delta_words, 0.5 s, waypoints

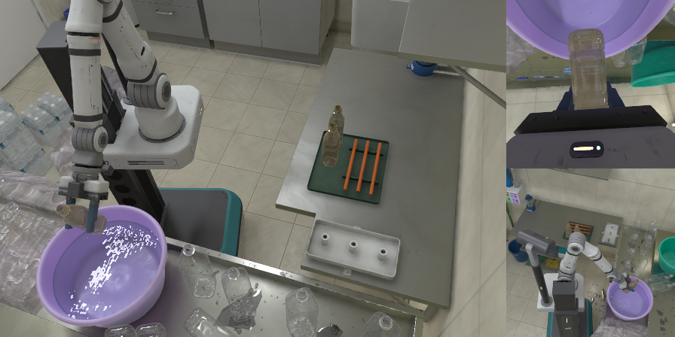R -510 876 547, -18 63 -75, 97 0 -23, 50. Camera 1892, -6 78 63, 100 8 0

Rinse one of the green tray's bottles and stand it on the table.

R left 7 down 73 near 28 tipaway 0 close 4
